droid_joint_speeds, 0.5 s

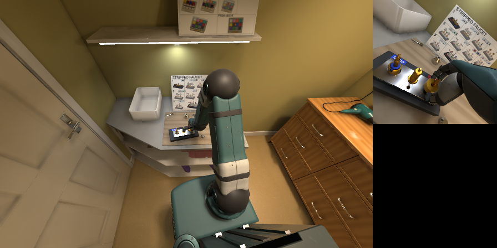R joints 1 37 128 -23 9, 541 10 69, 2 9 -100, 99 -15 1, 36, tips 14 24 124, 25 76 125, 6 74 124. Torso joints 655. Base. Head -12 52. Camera 14 157 821, 61 -13 -78, -21 -98 0

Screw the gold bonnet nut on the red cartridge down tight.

[-0.13, 0.03, 0.11, -0.36, -1.50, 0.59, 0.002, -0.009, 0.000, -0.002, -0.004, 0.000, 0.000, 0.001, 0.002, 0.000, 0.000, 0.000, 0.000, 0.00, 0.00]
